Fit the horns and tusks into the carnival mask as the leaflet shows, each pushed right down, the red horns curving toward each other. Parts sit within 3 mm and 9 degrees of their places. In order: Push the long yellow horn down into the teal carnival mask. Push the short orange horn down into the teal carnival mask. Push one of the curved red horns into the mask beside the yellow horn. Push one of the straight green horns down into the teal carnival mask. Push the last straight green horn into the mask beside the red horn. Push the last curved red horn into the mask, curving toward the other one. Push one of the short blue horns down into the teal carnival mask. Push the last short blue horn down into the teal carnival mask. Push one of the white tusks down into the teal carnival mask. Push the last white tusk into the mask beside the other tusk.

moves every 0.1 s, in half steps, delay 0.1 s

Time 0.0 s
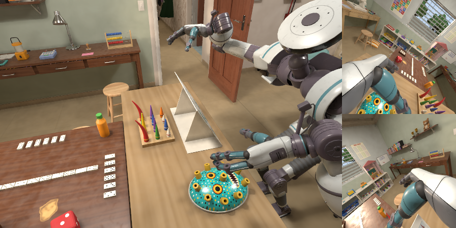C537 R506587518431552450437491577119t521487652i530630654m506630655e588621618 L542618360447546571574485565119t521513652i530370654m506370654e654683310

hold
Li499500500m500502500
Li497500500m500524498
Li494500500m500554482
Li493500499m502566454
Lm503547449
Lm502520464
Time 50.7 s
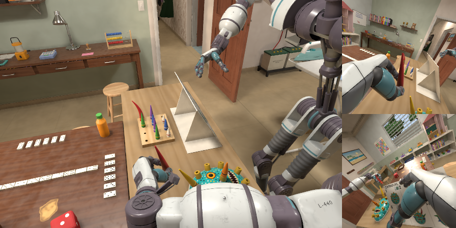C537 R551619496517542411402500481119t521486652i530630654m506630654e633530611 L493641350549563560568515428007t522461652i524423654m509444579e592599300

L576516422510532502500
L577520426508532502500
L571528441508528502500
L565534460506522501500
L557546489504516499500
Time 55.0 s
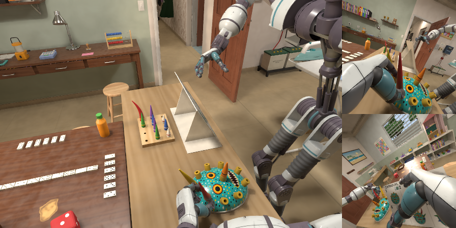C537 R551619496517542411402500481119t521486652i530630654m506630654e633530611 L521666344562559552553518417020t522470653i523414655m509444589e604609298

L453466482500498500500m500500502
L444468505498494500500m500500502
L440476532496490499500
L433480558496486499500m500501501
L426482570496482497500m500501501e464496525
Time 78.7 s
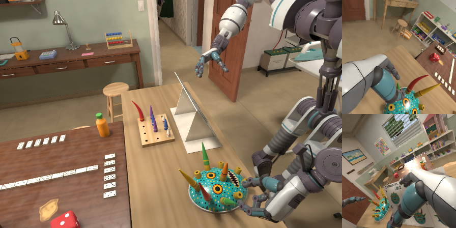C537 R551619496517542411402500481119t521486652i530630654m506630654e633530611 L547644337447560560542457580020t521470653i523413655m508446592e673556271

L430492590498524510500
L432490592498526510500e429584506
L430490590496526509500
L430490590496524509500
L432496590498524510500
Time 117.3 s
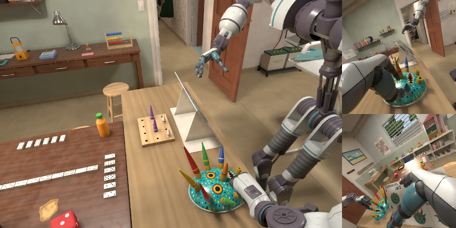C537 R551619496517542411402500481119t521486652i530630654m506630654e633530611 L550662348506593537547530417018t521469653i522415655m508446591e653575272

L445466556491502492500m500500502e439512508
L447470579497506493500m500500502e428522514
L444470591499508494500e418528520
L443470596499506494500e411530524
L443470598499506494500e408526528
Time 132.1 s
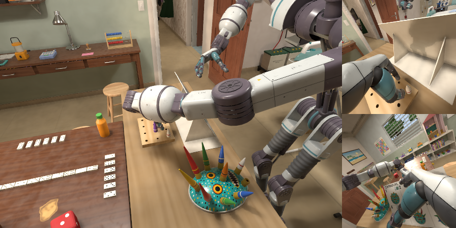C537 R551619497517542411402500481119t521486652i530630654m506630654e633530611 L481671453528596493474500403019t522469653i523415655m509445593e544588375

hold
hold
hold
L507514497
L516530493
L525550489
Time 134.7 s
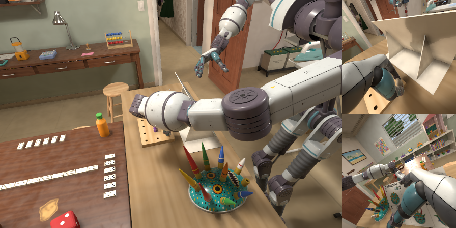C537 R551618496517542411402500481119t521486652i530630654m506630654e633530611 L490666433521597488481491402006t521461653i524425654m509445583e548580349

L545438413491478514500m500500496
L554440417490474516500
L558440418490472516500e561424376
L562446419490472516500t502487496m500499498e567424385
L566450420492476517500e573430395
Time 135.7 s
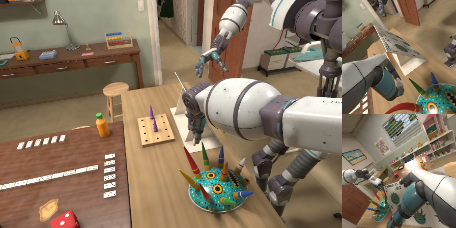C537 R551619496517542411402500481119t521486652i530630654m506630654e633530611 L524646397497598481513482403006t521461653i524424654m509444578e586552294

L606512453505522507500e591512435
L605520455505526507500e592516441
L602526454507526508500e595518448
L589528457505524505500e587518457
L574530458505518503500e576516467
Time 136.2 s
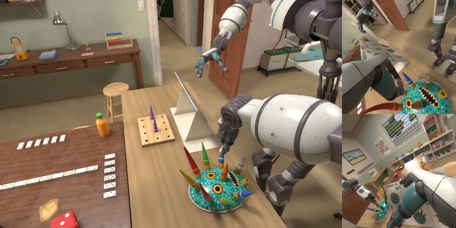C537 R551618496517542411402500481119t521486652i530630654m506630654e633530611 L550651386485598487494486401006t521461653i524424654m509444578e611556280

L563534460504516501500
L558538459504514501500
L553536460504512501500
L550540457504510499500
L550540457504510499500
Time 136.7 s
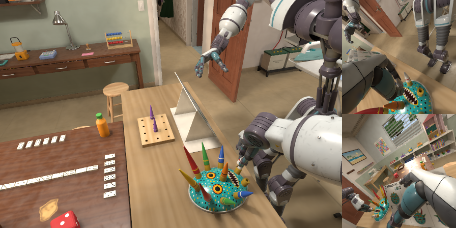C537 R551619496517542411402500481119t521486652i530630654m506630654e633530611 L565660376482598493482490402006t521461653i524424654m509444578e628560274

L547540459504508501500
L540534465504508501500
L530526474502506500500
L515514485
hold
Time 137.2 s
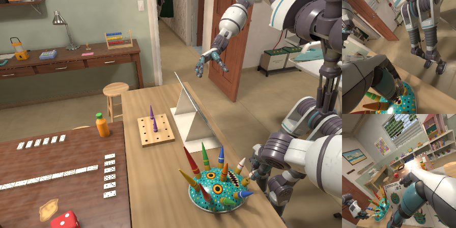C537 R551619496517542411402500481119t521486652i530630654m506630654e633530611 L574668369481598497476492403006t521461653i524424654m509444578e640562271

L500500500
hold
hold
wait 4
L498504500
L494508499502502498500
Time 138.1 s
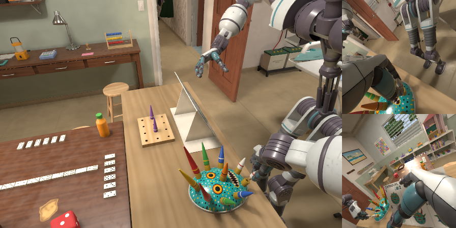C537 R551619496517542411402500481119t521486652i530630654m506630654e633530611 L574668369482598497476492403006t521461653i524424654m509444578e640562271

L492512500
L492512500e485498503
L494512501
L494510501
hold
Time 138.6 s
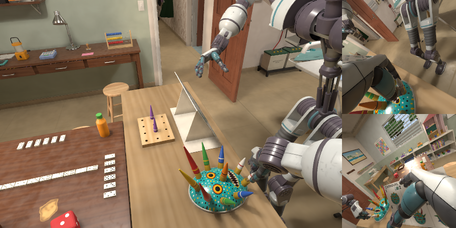C537 R551619496517542411402500481119t521486652i530630654m506630654e633530611 L572671369482598498475493403006t521461653i524424654m509444578e637562272

L500502500
hold
hold
L498506502
L494512501t503487497
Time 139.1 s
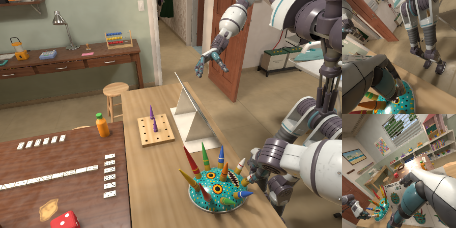C537 R551619496517542411402500481119t521486652i530630654m506630654e633530611 L572672369482598498476493403006t521461653i524424654m509444578e636563272

L491516502
L492516500t502490498i501510498
L494510501t500496499i500503499
Lt499500500i500499500
Lt499501500
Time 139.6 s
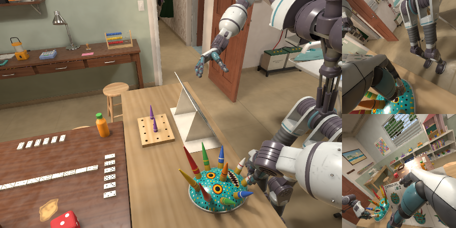C537 R551619496517542411402500481119t521486652i530630654m506630654e633530611 L571674369482598498475493403008t522462653i524423655m509444578e634564273

Li500499500
L500502500t500501500
Lt500503500i500497500
Lt500507500i499493500m500502503
Li499493500m500501505
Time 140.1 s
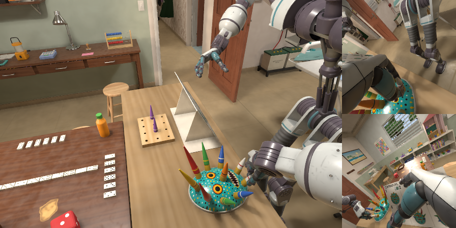C537 R551619496517542411402500481119t521486652i530630654m506630654e633530611 L570675369482598498475493403013t521466653i523419655m509445579e634564273

Lm500499509
Lt500501500m500500508
Lm500501508
L502498500
L511490496500502500500m499500503
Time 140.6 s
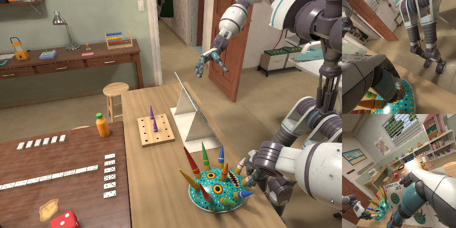C537 R551619496517542411402500481119t521486652i530630654m506630654e633530611 L571675369482598498475493403019t521469653i523415655m509446591e634564273

L522480492500504498500t500502500i500498500
L537466481501504496500t500505500i499495500
L543454470501504494500t500505500m500500501
L539448451500498492500
L528450432498492489500
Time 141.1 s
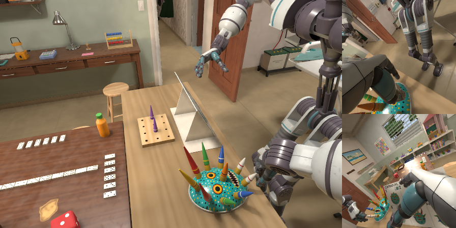C537 R551619496517542411402500481119t521486652i530630654m506630654e633530611 L580664361486599498474495404026t521474653i522410655m508446593e648561270

L521450419498490489500
L517448410499492494500
L517450410500498502500
L519454416498502510500
L515464436498504512500
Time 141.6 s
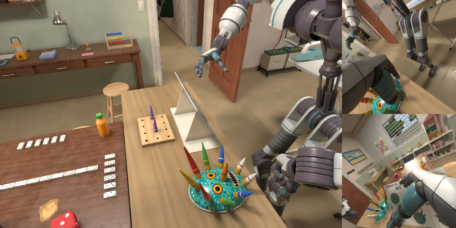C537 R551619496517542411402500481119t521486652i530630654m506630654e633530611 L585653342486599498477495403026t521474653i522410655m508446593e674557271

L509476457498504508500e555502509
L503490478
hold
hold
hold
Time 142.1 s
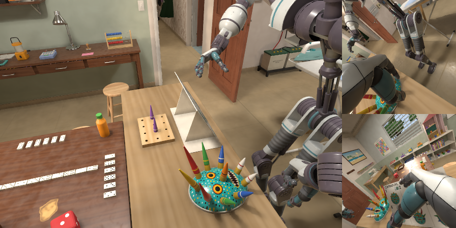C537 R551619496517542411402500481119t521486652i530630654m506630654e633530611 L586650336483598498476493403026t521474653i522410655m508446593e681557272

L500500500500500502500
hold
L500500500500500500500
L500500500
L500500500
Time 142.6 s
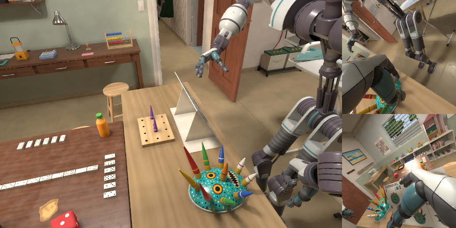C537 R551619496517542411402500481119t521486652i530630654m506630654e633530611 L586650336482598497476493403026t521474653i522410655m508446593e681557272

hold
hold
hold
hold
hold
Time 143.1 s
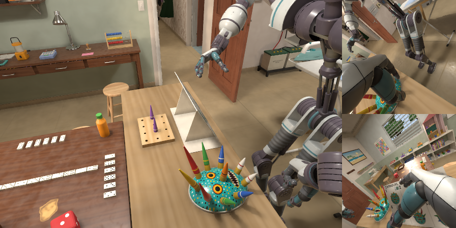C537 R551619496517542411402500481119t521486652i530630654m506630654e633530611 L586650336482598497476493403026t521474653i522410655m508446593e681557272

hold
hold
hold
hold
hold
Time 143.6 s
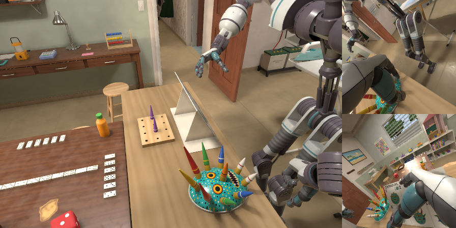C537 R551619496517542411402500481119t521486652i530630654m506630654e633530611 L586650336482598497476493403026t521474653i522410655m508446593e681557272

done
